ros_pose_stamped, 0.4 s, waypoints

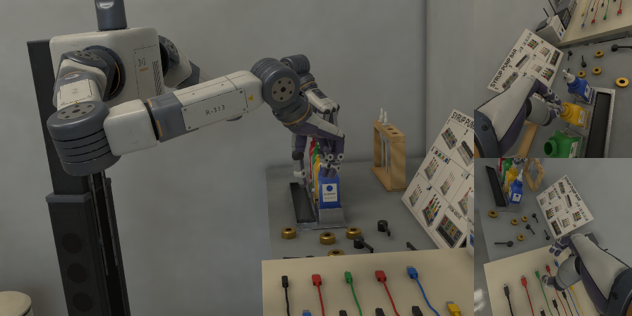R 560 -280 271, 0 1 -100, 61 79 1, 53, tips 15 13 124, 24 81 126, 7 81 125, -10 40 66, -21 39 59. L 528 240 221, 0 -2 -100, -83 56 -2, 6, tips 15 -33 124, 25 -52 126, 6 -56 125, -10 -43 56, -22 -42 51. Base. Camera 667 -1284 587, -24 94 -26, 97 23 -9
right_pose: {position: {x: 0.5599, y: -0.2801, z: 0.2708}, orientation: {x: -0.324, y: -0.946, z: -0.003, w: 0.000}}
right_gripper: {position: 0.0532}
right_thumb: {thumb_x: 0.0154, thumb_y: 0.0127, thumb_z: 0.1241}
right_index: {index_x: 0.0239, index_y: 0.0808, index_z: 0.1256}
right_middle: {middle_x: 0.0066, middle_y: 0.0809, middle_z: 0.1250}
right_ring: {ring_x: -0.0095, ring_y: 0.0402, ring_z: 0.0656}
right_little: {little_x: -0.0210, little_y: 0.0390, little_z: 0.0594}
left_pose: {position: {x: 0.5276, y: 0.2395, z: 0.2207}, orientation: {x: 0.471, y: -0.882, z: 0.011, w: 0.005}}
left_gripper: {position: 0.0055}
left_thumb: {thumb_x: 0.0153, thumb_y: -0.0333, thumb_z: 0.1241}
left_index: {index_x: 0.0246, index_y: -0.0518, index_z: 0.1260}
left_middle: {middle_x: 0.0061, middle_y: -0.0560, middle_z: 0.1250}
left_ring: {ring_x: -0.0102, ring_y: -0.0431, ring_z: 0.0561}
left_little: {little_x: -0.0220, little_y: -0.0417, little_z: 0.0511}
base: {forward: 0.0000, left: 0.0000, turn_left: 0.000}

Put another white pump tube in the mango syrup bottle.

right_thumb: {thumb_x: 0.0155, thumb_y: 0.0128, thumb_z: 0.1241}
right_index: {index_x: 0.0238, index_y: 0.0808, index_z: 0.1247}
right_middle: {middle_x: 0.0066, middle_y: 0.0810, middle_z: 0.1249}
right_ring: {ring_x: -0.0096, ring_y: 0.0404, ring_z: 0.0649}
right_little: {little_x: -0.0208, little_y: 0.0390, little_z: 0.0595}
left_pose: {position: {x: 0.5273, y: 0.2389, z: 0.2025}, orientation: {x: 0.471, y: -0.882, z: 0.012, w: 0.004}}
left_gripper: {position: 0.0000}
left_thumb: {thumb_x: 0.0170, thumb_y: -0.0443, thumb_z: 0.1210}
left_index: {index_x: 0.0227, index_y: -0.0459, index_z: 0.1239}
left_middle: {middle_x: 0.0058, middle_y: -0.0502, middle_z: 0.1222}
left_ring: {ring_x: -0.0102, ring_y: -0.0425, ring_z: 0.0557}
left_little: {little_x: -0.0216, little_y: -0.0417, little_z: 0.0511}
